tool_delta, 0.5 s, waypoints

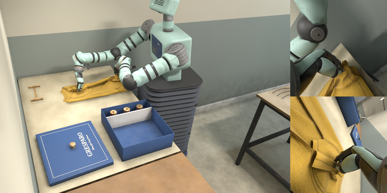R -367 893 1387, -30 95 -9, 42 4 -90, 0, tips 15 36 103, 19 48 105, 4 47 105. L -126 870 1583, -9 99 15, 49 17 -85, 0, tips 13 -35 103, 16 -48 105, 3 -47 105. Base. Camera 923, 5 55 83, 100 -8 0

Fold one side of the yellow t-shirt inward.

R500500500t500516493i498486494m500494497 L499517485506501500501t502484493i500513494m501506497 B500500500
